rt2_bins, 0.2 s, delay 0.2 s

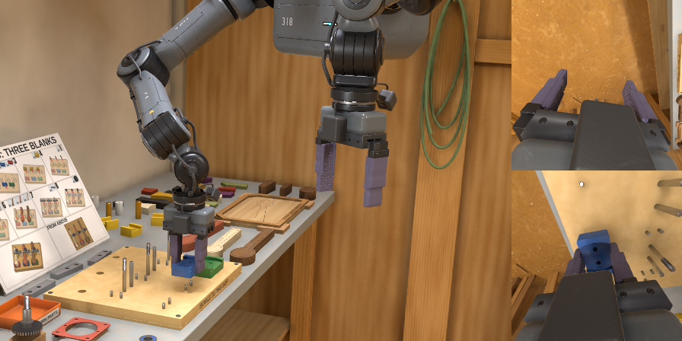R 317 -77 936, 0 -1 -100, 57 -82 1, 43. L 317 378 1194, 0 0 -100, 0 -100 0, 94. Base. Camera 1069 1159 1456, -58 -78 -22, -81 59 4

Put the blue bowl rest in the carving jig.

0 128 128 128 128 128 128 165 128 128 128 128 128 128 0 128 128 128
